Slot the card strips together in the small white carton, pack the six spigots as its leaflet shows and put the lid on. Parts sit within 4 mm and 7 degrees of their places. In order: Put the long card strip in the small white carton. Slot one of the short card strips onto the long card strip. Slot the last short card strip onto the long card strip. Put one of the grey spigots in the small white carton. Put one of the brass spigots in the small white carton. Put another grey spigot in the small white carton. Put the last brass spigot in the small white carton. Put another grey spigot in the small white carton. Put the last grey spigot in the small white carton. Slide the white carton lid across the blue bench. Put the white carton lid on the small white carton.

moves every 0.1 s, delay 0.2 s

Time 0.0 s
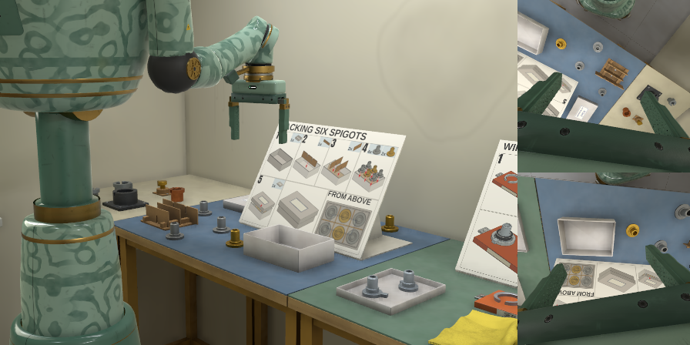C511 R498552613499600500413499549110e463510551 L440517648500600501413499549110e371472667

hold
Re510500495
Re525500486
R500499500e537498482
R501499500e542495482 L500499499
Re545491483
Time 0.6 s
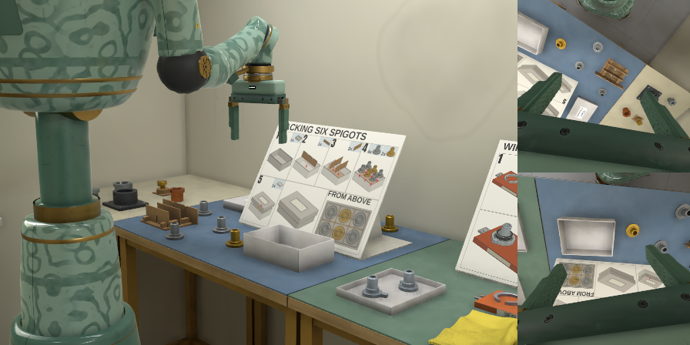C511 R498552613499600500413499549110e468510548 L440517648500600501413500549110e371472667

Re546487485
Re547483489
R499499500e546481492
R500499500501500501500e544478495
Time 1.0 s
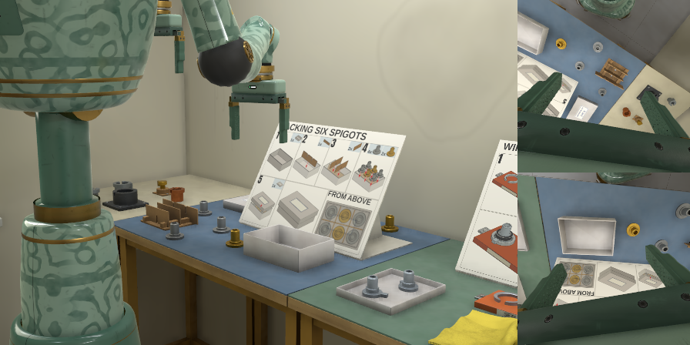C511 R498552613500600500413500549110e487506542 L440517648500600501413499549110e371472667

Re542476499
Re539474502
Re535473505
R499499501e531473507
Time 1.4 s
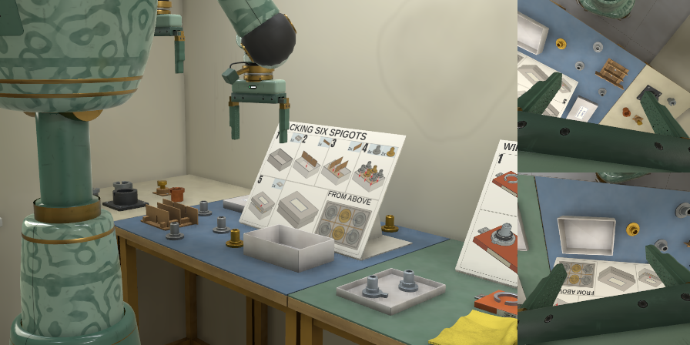C511 R498552613500600500413500549110e505498540 L440517648500600501413499549110e371472667

Re528473509
Re525473511
R499496502500499500500e520476512 L500496500
R496490508500496500500e511486513 L500488499
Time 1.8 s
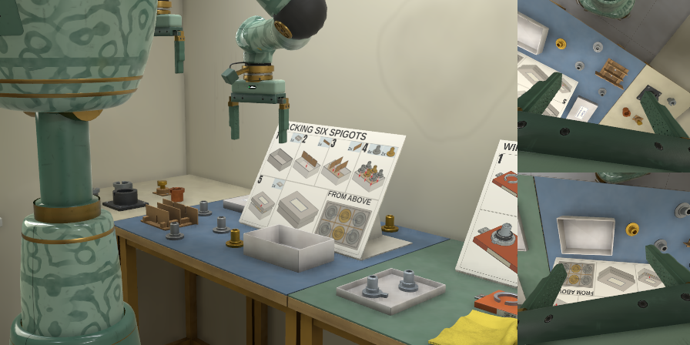C511 R498552613499600500413499549110e518486544 L440517648500600501413499549110e371472667

R491482516500492501500 L499479499
R486474524500488501500 L499471500
R483468530500485500500 L499469500
R481465532500483500500 L499474500
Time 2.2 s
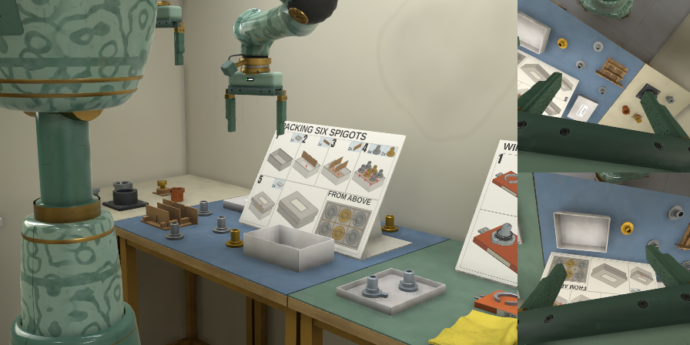C511 R496547617499600500409499542110e524480550 L440511648500600501413500549110e372469669

R481464533500483500500 L499482500e503488504
R481464533500483500500 Le502496501
R481464533500484500500 L500498499
R481464533500484500500
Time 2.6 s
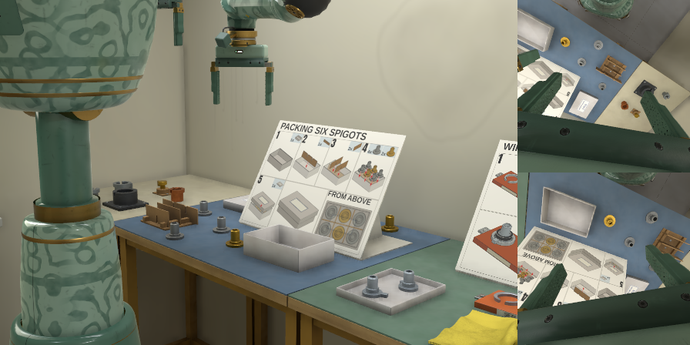C511 R488532631499600500402499518110e522477564 L440501648500600501413500549110e373460673

R481463534500483500500
R481463534500483500500
R482464532500484500500
R483466530501485500500
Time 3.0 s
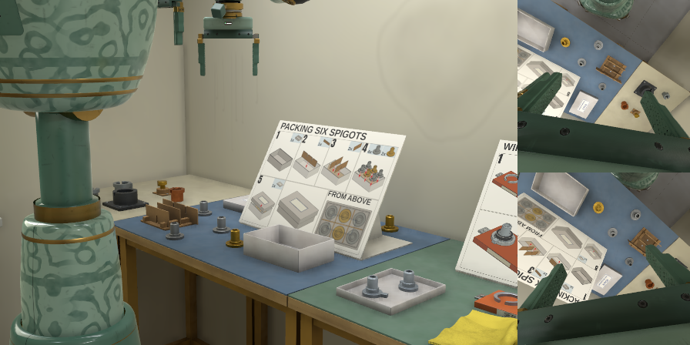C511 R480518644499600500400499496110e518470582 L440501648500600501413500549110e373460673

R485471526501487500500
R488478519500490500500e486489520
R492486513500493500500
R496493506
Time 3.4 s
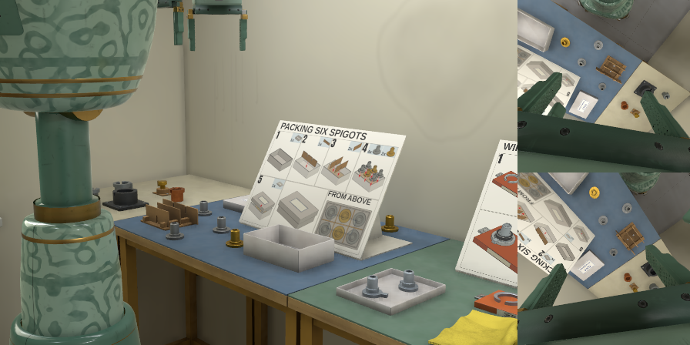C511 R472503658499600500404499472110e512461595 L440501648500600501413500549110e373460673

hold
hold
hold
hold
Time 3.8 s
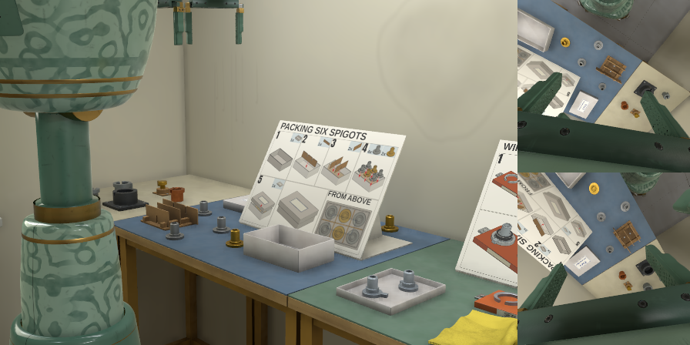C511 R471501660499600500405499468110e509459599 L440501648500600501413500549110e374460673

R500500500
R500501500 L500501500
R500504499e503499500 L500504500e499495503
R500507499e504499500 L500507499e499492506
R500510500e504502501 L500510500e499494506
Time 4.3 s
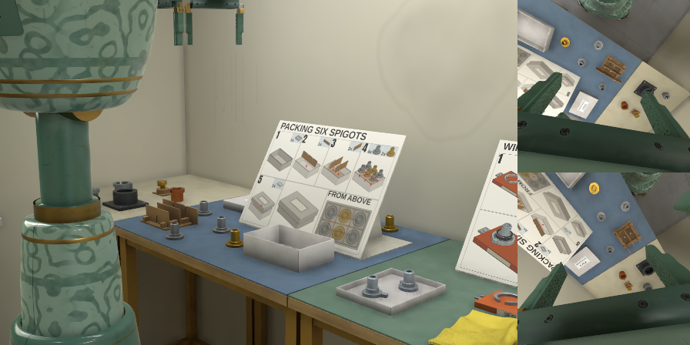C511 R471501660499600500405499468110e509459599 L440502648500600500413500549110e373460673

R500514500e504506501 L500513500e500500505
R500517500e504510501 L499517500e500505504
R500520499e503513500 L499520499e500508504
R500522499e503515500 L500523499e500510503
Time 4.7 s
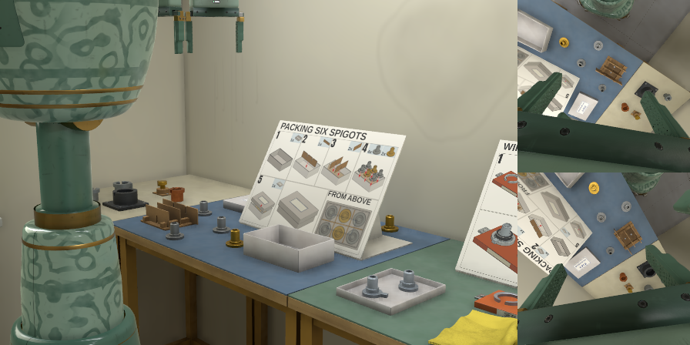C511 R471506660499600500405499468110e510460599 L440506648500600501413500549110e373458675

R500525500e502518500 L500525500e500512502
R499523500e502517501 L500523500e500513502
R499521500e502517501 L500521500e501513502
R500520499e502517501 L500519500e501514502
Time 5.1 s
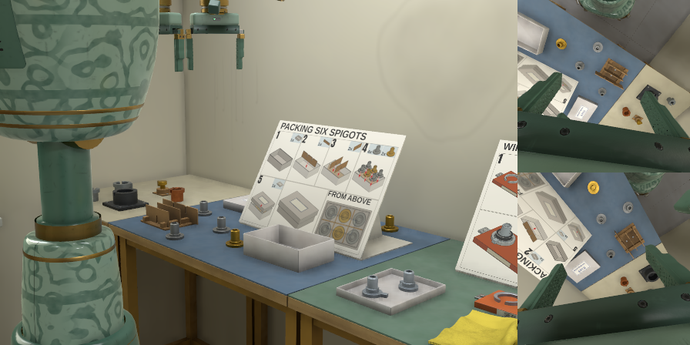C511 R471516660499600500405499468110e511467599 L440516648500600501413500549110e373462676

R500520499e502517501 L499520499e501515502
R500521500e502518501 L499521499e501515502
R500522500e502519501 L500522499e501516502
R500522500e502519501 L500522500e501517502
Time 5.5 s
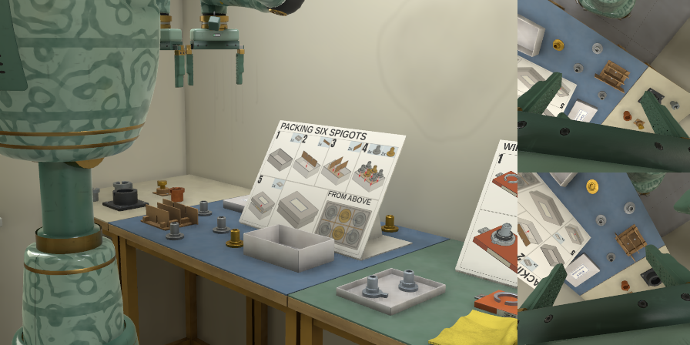C511 R471526660499600500405499468110e512474600 L440526648500600501413500549110e374469677

R499520500e502518501 L500520500e501516502
R499521499e502519501 L500521500e501516502
R500521499e502518501 L500521500e501516502
R500520500e502517501 L500520500e501515502
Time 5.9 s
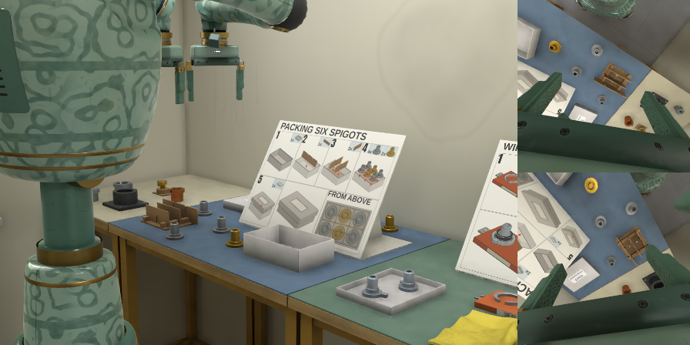C511 R471534660499600500405499468110e513482600 L440535648500600501413500549110e374476678

R500517500e502516501 L500517499e501514502
R500518499e502517501 L499518499e501515502
R500517499e503516501 L499517499e501514502
R500518500e503517502 L500518500e502515503
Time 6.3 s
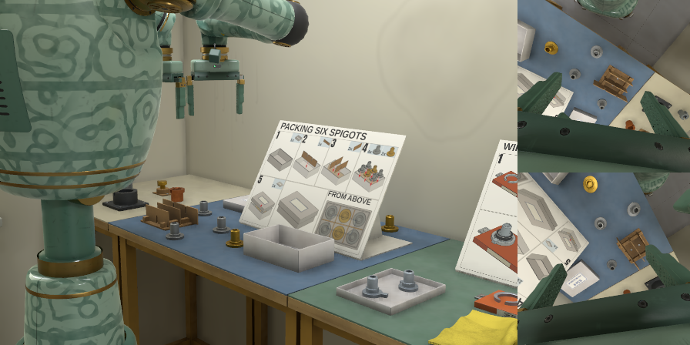C511 R471544660499600500405499468110e514490601 L440544648500600501413500549110e375482679

R500521500e503519502 L500521500e502517503
R500523500e503520502 L500523500e502518503
R499522500e503519502 L500522500e502517503
R499521500e503519502 L500521499e502518503
